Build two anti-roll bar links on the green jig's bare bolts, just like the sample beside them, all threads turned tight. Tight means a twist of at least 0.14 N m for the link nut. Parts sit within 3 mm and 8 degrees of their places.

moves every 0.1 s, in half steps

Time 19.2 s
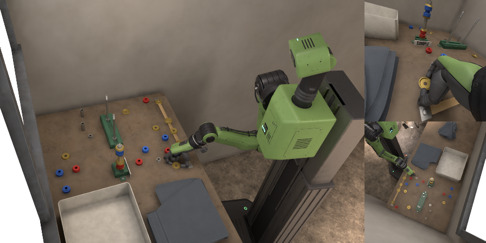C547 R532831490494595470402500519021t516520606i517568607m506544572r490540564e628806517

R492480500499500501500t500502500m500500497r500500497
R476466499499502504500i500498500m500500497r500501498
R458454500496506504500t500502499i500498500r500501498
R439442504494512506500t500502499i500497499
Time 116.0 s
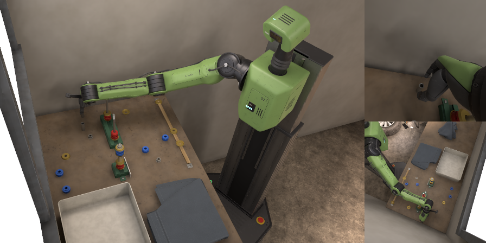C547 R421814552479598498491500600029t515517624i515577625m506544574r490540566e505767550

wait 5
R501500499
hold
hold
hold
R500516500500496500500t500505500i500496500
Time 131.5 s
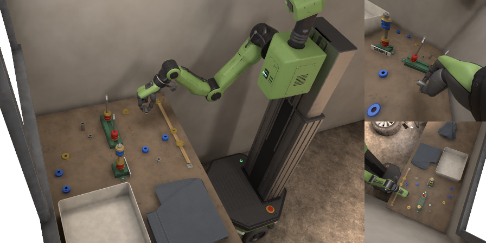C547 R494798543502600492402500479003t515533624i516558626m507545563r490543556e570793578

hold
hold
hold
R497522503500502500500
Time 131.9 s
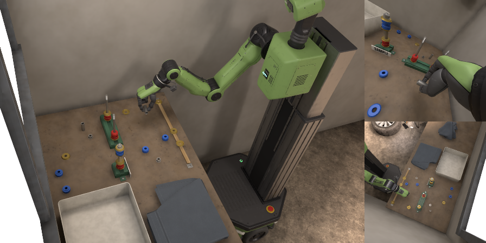C547 R494799543502600492402500478003t515533624i516558626m507545563r490543556e570793578

R493546507
R491570511500504500500
R489580514500506500500
R490582516500506500500
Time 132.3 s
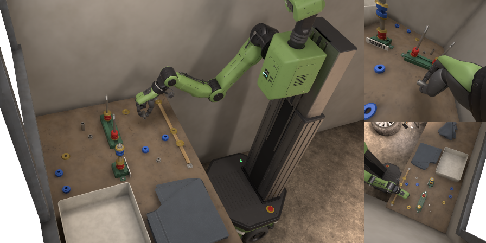C547 R492811545502600492402500481003t515533624i516558626m507545563r490543556e574796581

R493570513
R494552508500504500500
R496532507
R499516504
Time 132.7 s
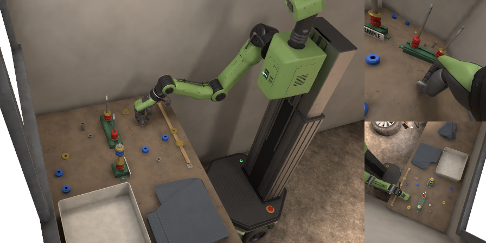C547 R491823547502600492401501484003t515533624i516558626m507545563r490543556e577798584

hold
hold
hold
hold
R499506499
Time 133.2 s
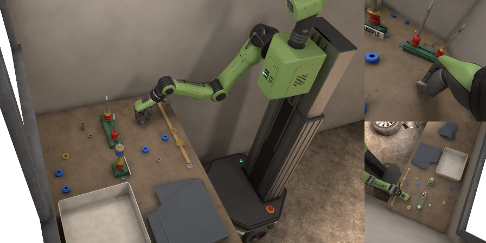C547 R491823547502600492401501484003t515533624i516558626m507545563r490543556e577798584

R497512500
R499514499
R500510500501498501500
R501506499506492503500
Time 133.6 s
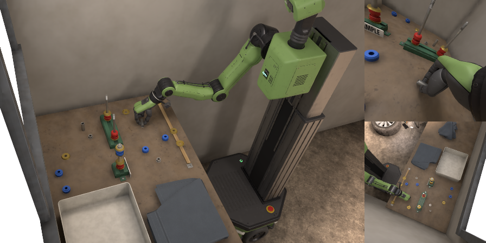C547 R490826547501600493402500482003t515533624i516558626m507545563r490543556e578798584

R501502499508486503500
R500500497511482503500
R500498497511480503500
R500500497513480504500
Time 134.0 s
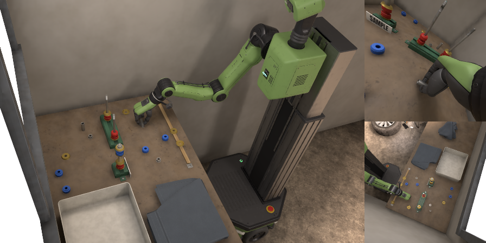C547 R490826547499600501405500470003t515533624i516558626m507545563r490543556e578798583

R500500497513482504500
R501500496511482503500
R501500496511482503500
R503500497511480506500
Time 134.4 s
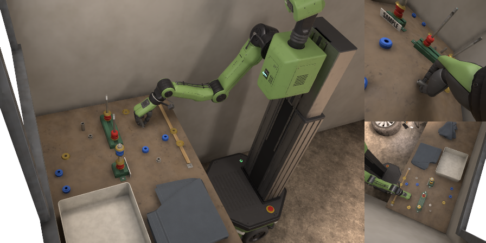C547 R490826546496599509409500458003t516533624i516558626m507545563r490543556e578798582

R501500499511480506500
R501500499511482506500
R501500499511482506500
R503500497510482507500
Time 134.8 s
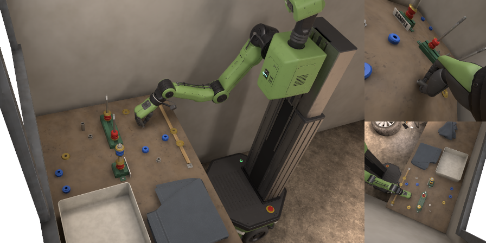C547 R490826546490598516416500446003t516533624i516558626m507545563r490543556e578798582

R503500497510482507500
R501500499510482507500
R503502500511482509500
R504502499514478511500
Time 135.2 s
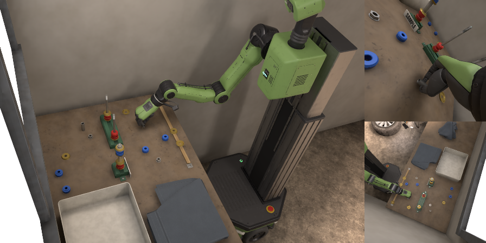C547 R491826546481596522424500435003t516533624i516558626m507545563r490543556e580799581

R506502497517472514500
R506502497517472517500
R504502499516474518500
R503502500511484511500
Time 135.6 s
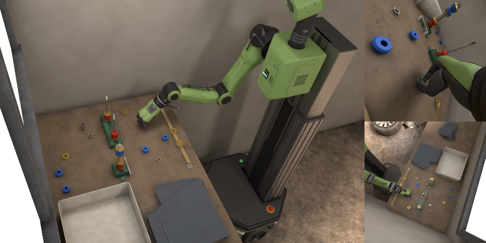C547 R491826546465590527438500422003t516534624i516558626m507545563r490543556e584801581

R500502500504494504500
Rt501508498i501492497
Rt501505499i500495498m500500501r500500501
R501502499501498501500t501506499i501494498m500500502r500499502
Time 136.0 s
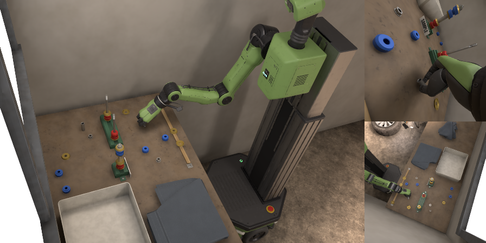C547 R491826546464589528439500421004t516533624i516558625m507545563r490543556e585801581

R503502500506490509500t501506499i501495499
R506504500511482514500i501494499m500499502r500499502
R506504500514480520500t501508498i501492498
R504506499513480521500i501490497m499500500
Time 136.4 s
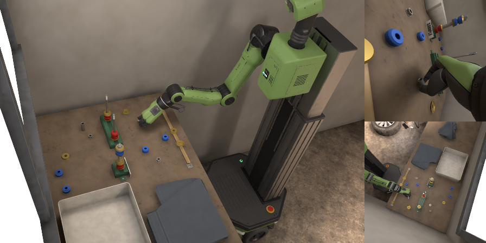C547 R491826546451582529448500414003t516534624i516559626m507544566r490542558e588803582

R504506499513480521500t500509497i501489496m500501498r500501499
R506506500513482521500t500510497i502488496r500501498
R506506500511484523500t500511497i502487496
R504506499510486524500m500500499
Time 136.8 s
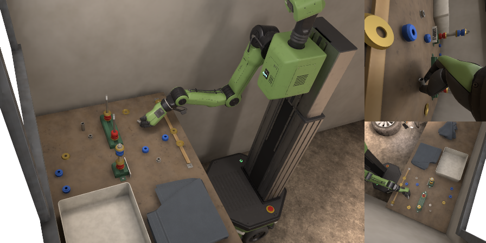C547 R492826546436571529459500409003t516534624i516559626m507545564r490543557e595805584

R503506500510486524500
R503506500510488524500r500500499
R503508500510488524500
R503508500510490521500
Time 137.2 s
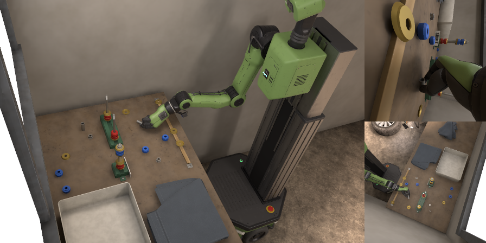C547 R492826546422557527467500406003t516534624i516558626m507545563r490543556e601806585

R503506500506494514500
hold
hold
Rt501508498i502490497
Rt500503499i500497499
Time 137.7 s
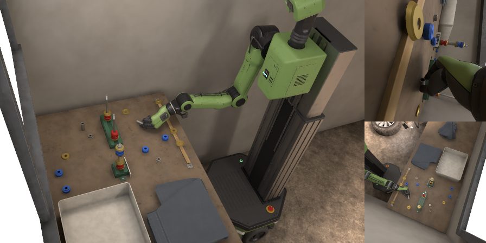C547 R492826546419553527468500405003t515534624i516559626m507545563r490543556e603807585

Rt500499500i500501500
Rt500498500i500502500
Rt501497500i500503500
Rt501496500i500504500
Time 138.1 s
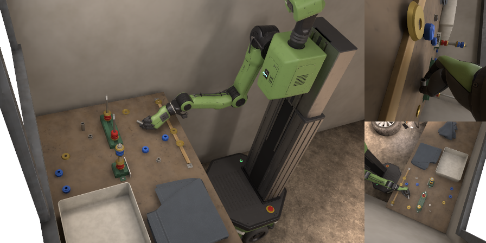C547 R492827546420553527468500405007t515532625i516561626m507545563r490543556e603807586

Rt500492500i499508499m500498503r500498504
Rt499495500i499506499m500498505r500497506
Rt499498500i499503499m500499508r500498508
hold
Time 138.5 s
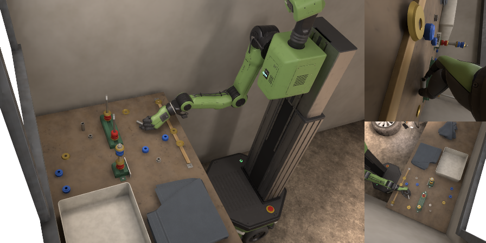C547 R492827546420553527468500405015t515526624i515568625m507543568r490540561e603807585

Ri500499500m500500504r500500504
Rm500500502r500500503
Rm499500502
Rm499500502
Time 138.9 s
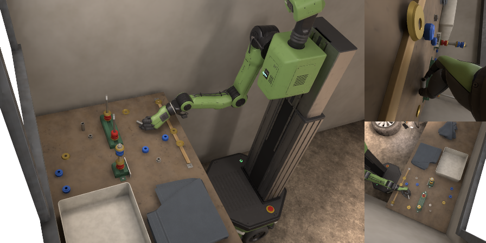C547 R492827546420553527468500405014t515526625i515568625m506543572r490540566e603807585

hold
R501498499499502496500m500501502
R503498497497504489500
R500496497494506483500
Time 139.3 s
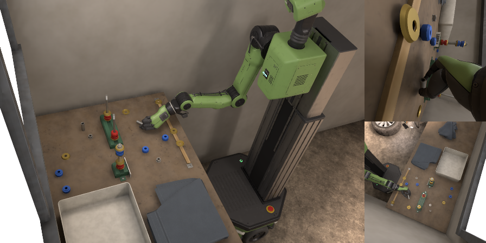C547 R492827546423558527467500406014t515526625i515568625m506543574r490540566e602806585

R499498499493508479500
R497498500492510480500
R497498500493510482500
R497498500494506489500
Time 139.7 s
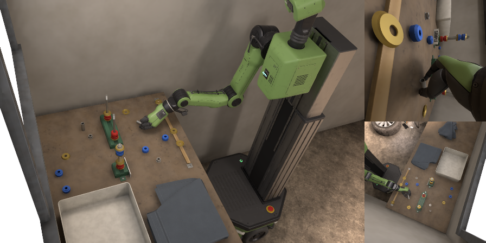C547 R492827546433569528461500408014t515526625i515568625m506544574r490540566e597805584

hold
hold
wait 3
R501502501
hold
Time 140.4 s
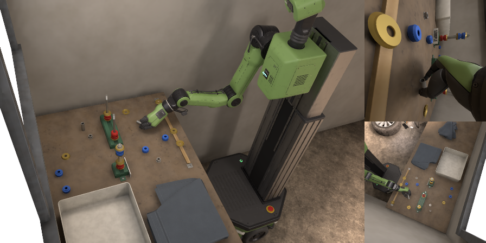C547 R492827546434569528460500408014t515526625i515568625m506544574r490540566e597805584

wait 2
Rt500506500i500495500
hold
Ri500495500
Rt500505500i501495500
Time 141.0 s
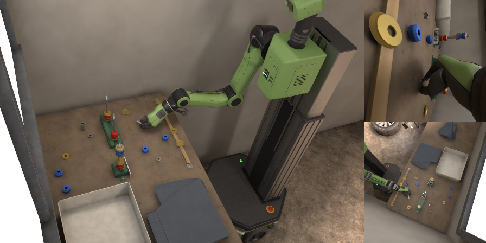C547 R492827546434569528460500408007t515532625i515563625m506544574r490540566e597805584

Rt500505500i501495500
Ri501495500
Rt500503499i500497499
Rt501507497i501493497m500500498r500500498
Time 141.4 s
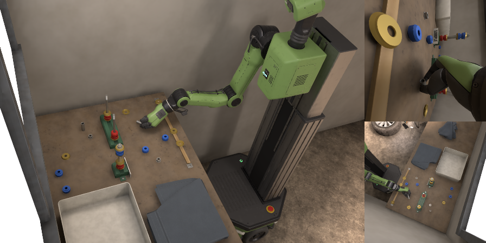C547 R492827546434569528460500408004t515534625i516561626m506544574r490540566e597805584

Rt502511496i502489496m500500497r500500497
Rt502512496
Ri501489497m500500497r500500497
Rm500500497r500500497
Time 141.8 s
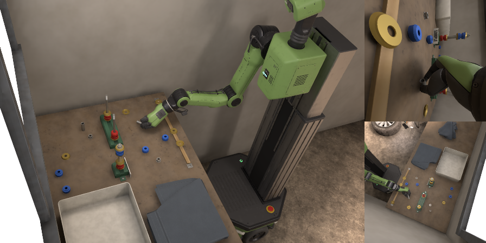C547 R492827546434569528460500408003t515535624i516560625m506544571r490540563e597805584

Rm500500497
Rm500500497r500500497
hold
Rm500500497r500501497
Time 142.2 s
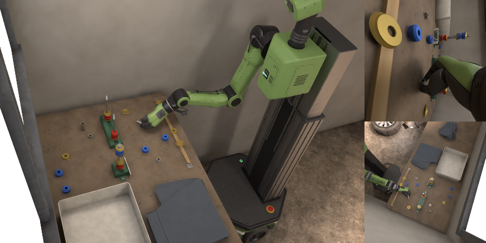C547 R492827546434569528460500408003t515534624i516560626m506544568r490540559e597805584

hold
Rm500500497r500501498
hold
R500498500i502489496m500500497r500501499
R500494500
R500486500500500497500
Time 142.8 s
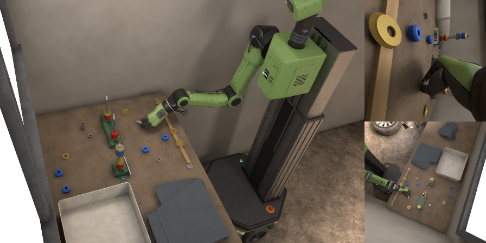C547 R492827546434569528460500408003t515534624i516560625m506544563r490542557e597805584

R500476500500502497500m500501499r500501499
R497466500497504494500
R497458500494508489500
R494460500492512486500
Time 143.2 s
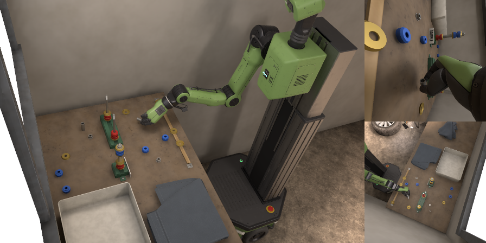C547 R492820546438573529458500409003t515534624i516560625m506545562r490543556e594804583

R487468501487514490500
R479470501483518491500
R473464501479522493500
R470460501475526491500
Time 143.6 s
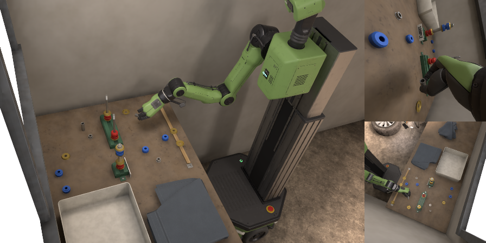C547 R489814546447580527447493416003t515534624i516560625m506545562r490543556e587802582

R469460503473526493500
R469458503473526493500
R469458503472528491500
R470460504472528491500
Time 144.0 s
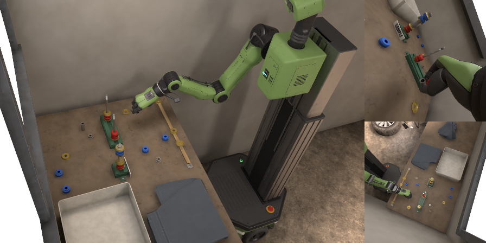C547 R483806546457588519431481430003t515534624i516560625m506545562r490543556e578798582

R472460503473526493500
R472460503473526493500
R470460504472526494500
R472462506472526494500
